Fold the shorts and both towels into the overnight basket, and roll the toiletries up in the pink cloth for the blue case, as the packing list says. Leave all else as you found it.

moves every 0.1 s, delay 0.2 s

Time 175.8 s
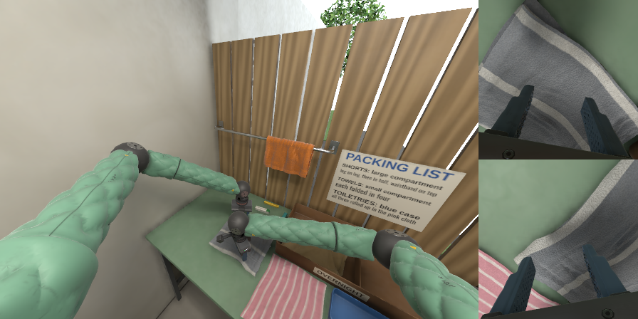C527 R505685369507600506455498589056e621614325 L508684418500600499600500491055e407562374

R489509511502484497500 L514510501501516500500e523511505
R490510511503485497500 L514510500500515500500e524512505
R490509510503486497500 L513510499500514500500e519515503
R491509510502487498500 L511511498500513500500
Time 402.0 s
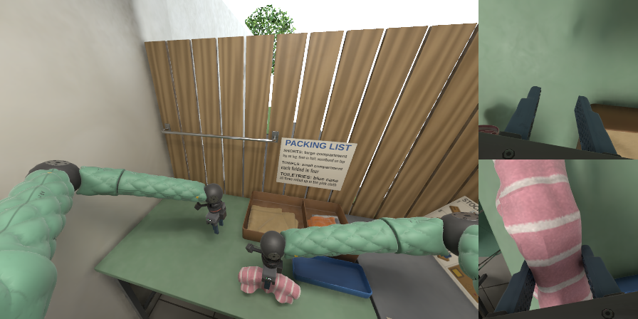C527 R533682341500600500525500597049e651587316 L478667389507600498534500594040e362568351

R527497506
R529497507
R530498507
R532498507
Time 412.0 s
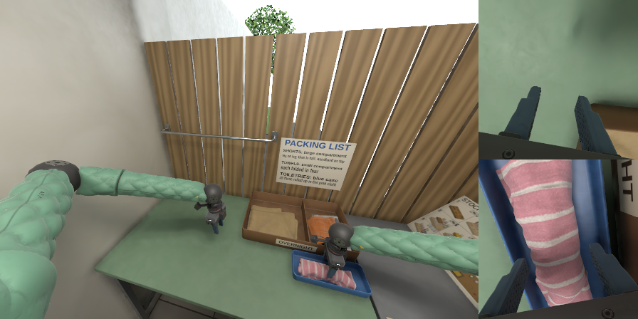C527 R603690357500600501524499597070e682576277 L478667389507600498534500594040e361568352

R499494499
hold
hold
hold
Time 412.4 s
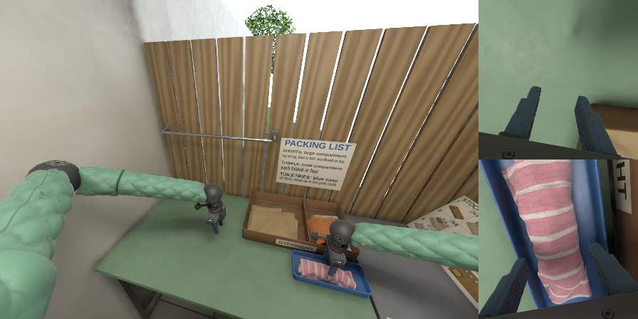C527 R603687357500600500524500597070e683574278 L478667389507600498534500594040e362568352

hold
hold
R501499498
hold
R500499499
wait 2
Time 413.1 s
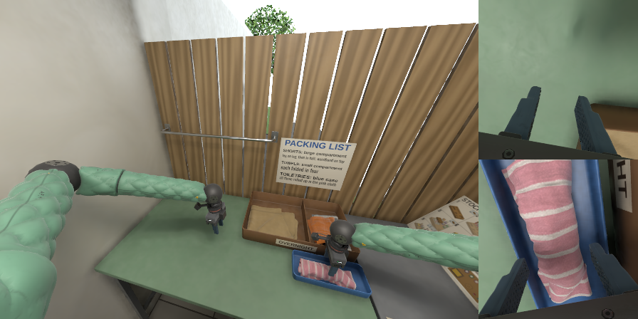C527 R603687357500600500524500597070e683574277 L478667389507600498534500594040e361568352

R499489495501499501503
R499478491502498501504
R499470486502497502500
R498468483502497502500
R497469480502496503500e509488482
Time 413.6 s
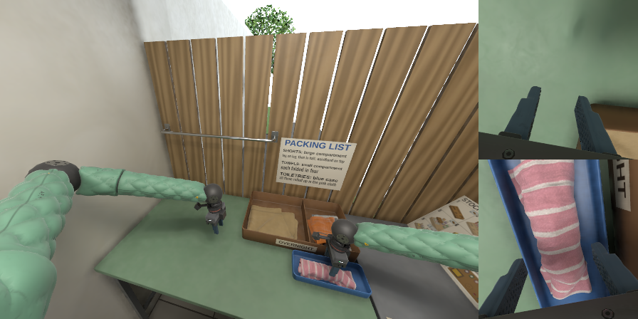C527 R602683355499600501523499597074e684572274 L478667389507600498534500594040e361568351

R496470477502496503500e509487481
R496471473502495503500
R495474469501495502500
R495477468500495502500
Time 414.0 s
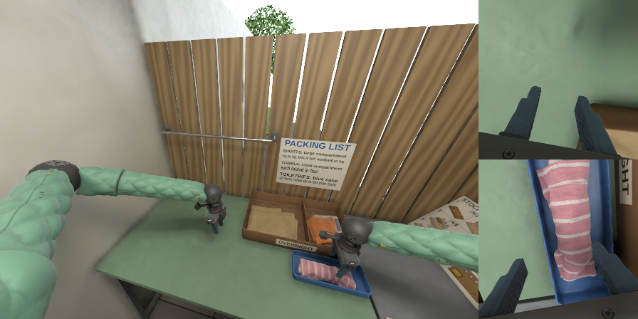C527 R601670348495600504517497598074e689567265 L478667389507600498534500594040e361568352

R495480468499495502500
R496485471500496502500
R496489475500497502500
R497494485e502496495
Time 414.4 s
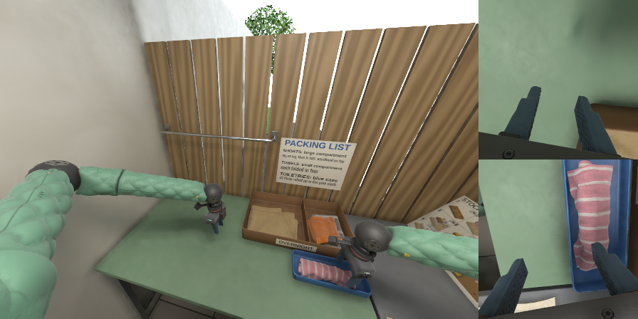C527 R600660335492600505510496599074e693564253 L478667389507600498534500594040e361568352

R498497494e500496503
R499498499
hold
hold
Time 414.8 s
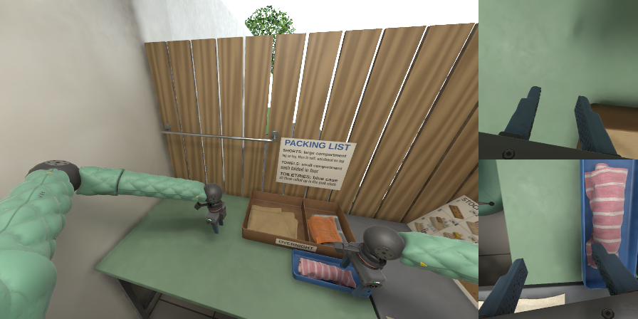C527 R598657328490599505508496600074e695562248 L478667390507600498534500594040e361568352

hold
hold
hold
hold
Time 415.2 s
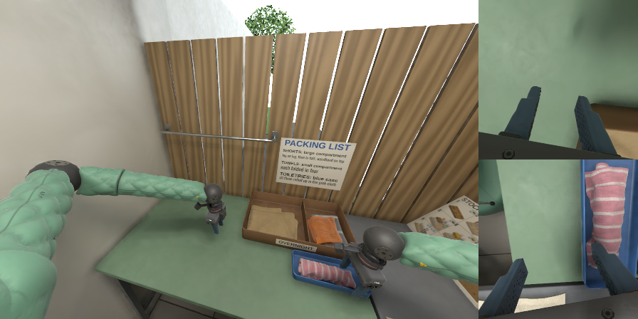C527 R599657328490599504508496600074e695562247 L478667389507600498534500594040e361568352

hold
hold
hold
hold
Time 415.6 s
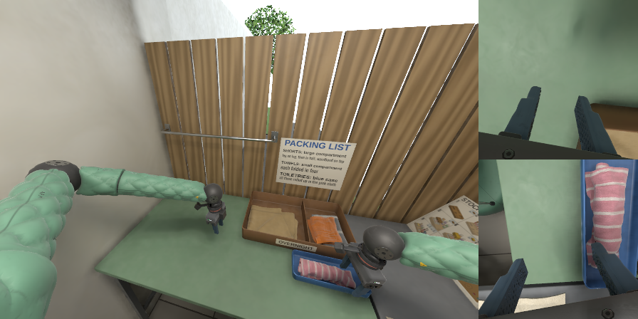C527 R599657328490599504508496600074e695562247 L478667389507600498534500594040e362568352

hold
hold
hold
hold
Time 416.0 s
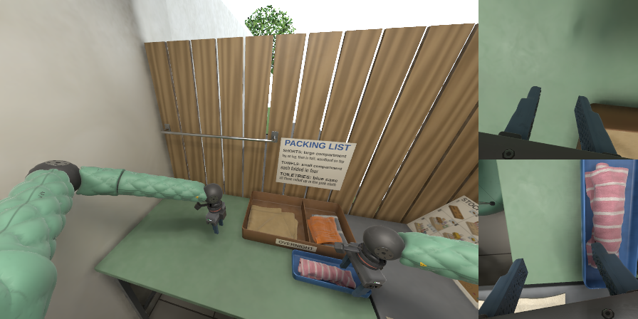C527 R599657328490599504508496600074e695562247 L478667389507600498534500594040e362568352

done
